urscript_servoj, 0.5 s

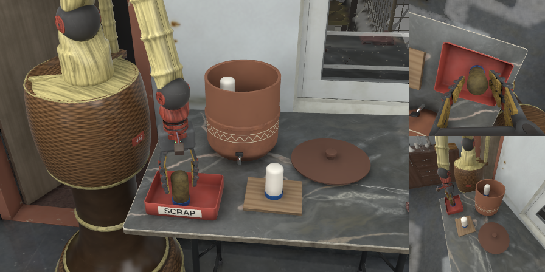R joints 19 18 38 106 0 19 -149, 455 -143 76, -1 0 -100, -76 -65 1, 65. Torso joints 266. Camera 1055 -973 890, -44 71 -55, 86 50 -4
servoj([0.3252, 0.3214, 0.6571, 1.8468, -0.0053, 0.3243, -2.6037])
rq_move(130)
set_torso([0.266])

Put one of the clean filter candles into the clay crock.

servoj([0.3240, 0.2966, 0.6441, 1.8587, -0.0053, 0.3501, -2.6027])
rq_move(127)
